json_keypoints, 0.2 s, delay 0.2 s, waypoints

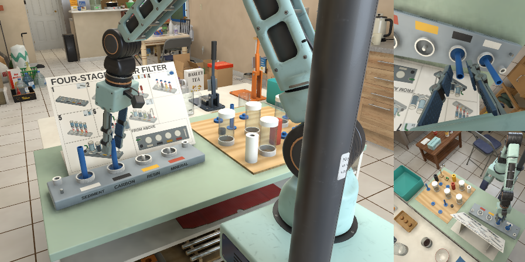R 506 253 113, 21 15 -97, -57 82 0, 34. Base. Camera -300 415 483, 81 -43 -39, -47 -88 -2
{"arm": {"points": [481.2, 235.0, 229.3, 521.3, 230.4, 113.1, 490.8, 274.8, 113.3]}, "base": [0.0, 0.0, 0.000]}

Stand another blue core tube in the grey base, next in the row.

{"arm": {"points": [489.3, 207.5, 269.2, 529.4, 203.4, 153.0, 498.9, 247.7, 153.4]}, "base": [0.0, 0.1, 0.000]}
